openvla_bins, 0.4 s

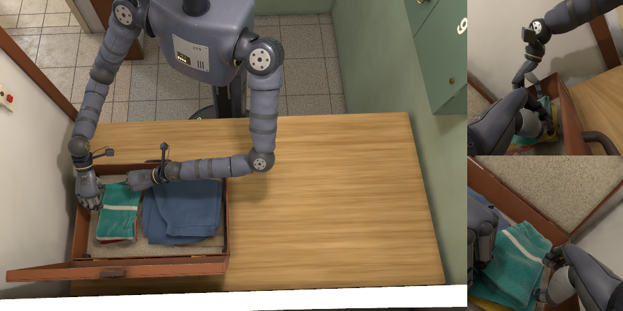R -497 159 1355, 7 54 84, 6 84 -54, 50, tips 15 14 124, 21 79 125, 4 79 125, -13 80 121, -28 82 109. L -392 98 1394, -47 27 84, 87 -3 49, 0, tips 16 -37 125, 18 -51 126, 6 -45 63, -10 -43 56, -22 -42 51. Base. Camera 1402, -2 -35 -94

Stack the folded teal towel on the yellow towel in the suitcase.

129 126 124 128 128 128 134 128 128 128 128 128 128 128 128 128 128 128 128 128 128 128 134 128 129 128 128 128 35 126 154 133 124 100 134 128 129 137 128 131 136 128 130 132 128 128 128
